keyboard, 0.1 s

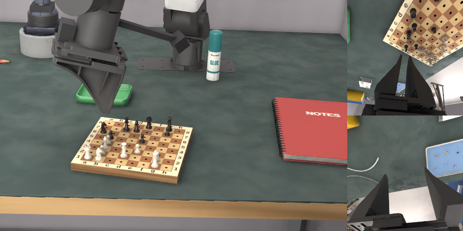R -536 304 769, 1 100 3, 100 -2 0, 75. L -84 364 787, -25 97 -4, 23 2 -97, 14. Camera 423, 2 43 90, 100 -5 0

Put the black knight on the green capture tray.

L> f5
